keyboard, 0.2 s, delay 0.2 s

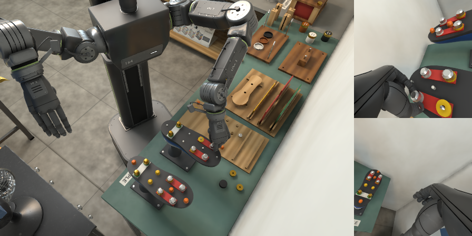R -285 538 362, 0 100 0, 52 0 -85, 81, tips 13 -10 103, 18 89 104, 3 90 105, -11 90 102, -24 88 86. L 143 817 431, -1 100 2, -29 -2 96, 12, tips 13 -23 104, 13 -57 106, 6 -37 54, -8 -33 49, -18 -33 44. Base. Camera 1015, 1 83 55, 100 -2 0

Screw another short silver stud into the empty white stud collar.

L> q24 x6 thumb 0 -4 0 index 0 6 -1 middle -1 -1 4 ring 0 -1 4 little 1 0 5
